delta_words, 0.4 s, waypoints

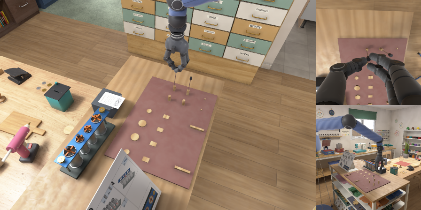R 108 723 842, 7 100 1, 90 -5 -43, 1, tips 0 -14 176, 15 11 179, -15 7 176. Base. Camera 909, 2 77 63, 100 -2 0

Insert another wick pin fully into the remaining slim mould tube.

R left 18 up 76 near 15 tipnear 1 ccw 2 close 1t500505498i500492497m500500501 B500500500
